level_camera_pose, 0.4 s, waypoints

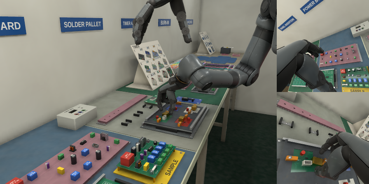R 115 350 889, 0 100 0, -57 0 82, 20, tips 17 21 123, 26 72 125, 6 44 75, -13 40 67. L 59 39 566, 0 100 0, 100 0 -2, 96, tips 17 13 122, 29 -106 123, 6 -107 125, -18 -107 121. Base. Camera 401, 0 30 96, 100 1 0
R529588472500600500443500582020t500500500i500500500m500500500r500500500 L515510391500600500600500498096t500500500i500500500m500500500r500500500 B500500500

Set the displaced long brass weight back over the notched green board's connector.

R529590472500600499443500582011t500506500i500493500
